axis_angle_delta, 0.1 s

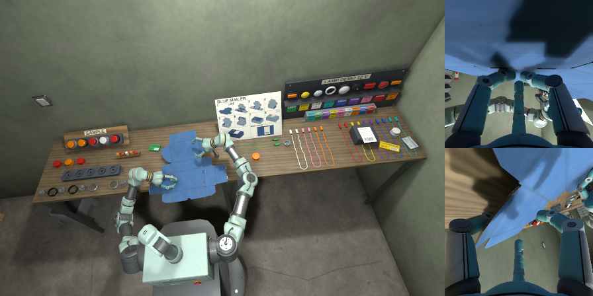R 695 -76 941, 26 76 -59, -40 64 65, 71, tips 0 -46 147, 37 21 147, -37 21 147. L 515 87 871, 1 -77 -64, 87 32 -38, 11, tips 0 11 145, 11 -8 146, -13 -7 147. Base. Camera -188 -295 2238, 55 4 -83, -9 -99 -10

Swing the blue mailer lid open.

right position: -2.7 0.8 2.2; rotation: -0.15 -0.75 0.64 15.3; gripper: 7.0; thumb: 0.0 0.4 -0.1; index: 0.0 0.0 0.0; middle: 0.0 0.0 0.0
left position: -0.2 -0.1 -0.7; rotation: 0.43 0.90 -0.08 0.8; gripper: 1.6; thumb: 0.0 0.8 0.4; index: 0.2 0.2 0.0; middle: 0.1 0.0 -0.1
base: 0.0 0.0 0.0
